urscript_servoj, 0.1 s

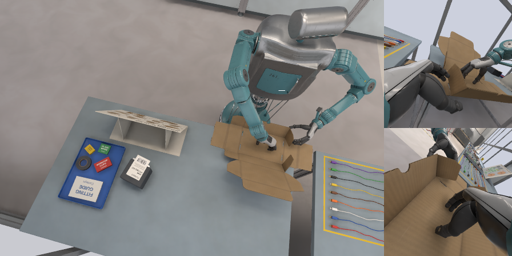R joints 114 7 -142 87 -12 17 111, 481 7 878, 1 -3 -100, 10 99 -3, 55, tips 15 12 125, 21 83 126, 4 80 125. L joints -13 57 -20 127 40 -5 71, 381 155 904, 16 -91 -39, -99 -14 -8, 72, tips 15 -3 124, 21 -90 125, 4 -90 126. Torso joints 300. Base. Camera 980 -336 2056, -39 -7 -92, -24 97 3
servoj([1.9972, 0.1195, -2.4710, 1.5226, -0.2158, 0.2978, 1.9448]) # right
rq_move(110) # right
set_thumb([0.015, 0.012, 0.125]) # right
set_index([0.021, 0.083, 0.126]) # right
set_middle([0.004, 0.080, 0.125]) # right
servoj([-0.2214, 0.9911, -0.3526, 2.2085, 0.6991, -0.0917, 1.2410]) # left
rq_move(64) # left
set_thumb([0.015, -0.003, 0.124]) # left
set_index([0.021, -0.090, 0.125]) # left
set_middle([0.004, -0.090, 0.126]) # left
set_torso([0.300])
set_base([0.000, 0.000, 0.0000])

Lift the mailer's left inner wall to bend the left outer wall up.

servoj([1.9905, 0.0957, -2.4918, 1.5141, -0.2184, 0.3018, 1.9529]) # right
rq_move(109) # right
set_thumb([0.014, 0.012, 0.125]) # right
set_index([0.023, 0.084, 0.126]) # right
servoj([-0.2178, 0.9907, -0.3541, 2.2083, 0.7002, -0.0940, 1.2420]) # left
rq_move(66) # left
set_middle([0.004, -0.090, 0.125]) # left
set_base([0.000, 0.000, 0.0001])
